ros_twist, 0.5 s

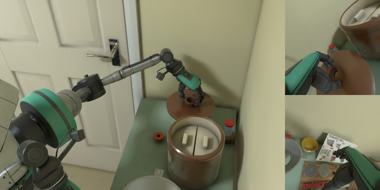R 429 39 395, 0 0 -100, 100 0 0, 96, tips 15 -12 123, 21 106 124, 4 106 125, -13 107 122, -28 104 102. L 251 736 146, 6 2 -100, -98 -20 -7, 43, tips 16 -17 124, 24 -75 125, 6 -75 125, -10 -43 56, -22 -42 51. Base. Camera 774 -119 1109, -50 54 -68, 76 64 -5

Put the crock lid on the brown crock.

right_twist: {linear: {x: 0.000, y: 0.000, z: 0.000}, angular: {x: 0.00, y: 0.00, z: 0.00}}
right_gripper: {position: 0.096}
right_thumb: {thumb_x: 0.000, thumb_y: 0.000, thumb_z: 0.000}
right_index: {index_x: 0.000, index_y: 0.000, index_z: 0.000}
right_middle: {middle_x: 0.000, middle_y: 0.000, middle_z: 0.000}
right_ring: {ring_x: 0.000, ring_y: 0.000, ring_z: 0.000}
right_little: {little_x: 0.000, little_y: 0.000, little_z: 0.000}
left_twist: {linear: {x: 0.043, y: -0.049, z: 0.207}, angular: {x: 0.00, y: 0.00, z: 0.00}}
left_gripper: {position: 0.028}
left_thumb: {thumb_x: 0.000, thumb_y: 0.000, thumb_z: 0.000}
left_index: {index_x: 0.000, index_y: 0.000, index_z: 0.000}
left_middle: {middle_x: 0.000, middle_y: 0.000, middle_z: 0.000}
left_ring: {ring_x: 0.000, ring_y: 0.000, ring_z: 0.000}
left_little: {little_x: 0.000, little_y: 0.000, little_z: 0.000}
cmd_vel: {linear: {x: 0.000, y: 0.000}, angular: {z: 0.000}}
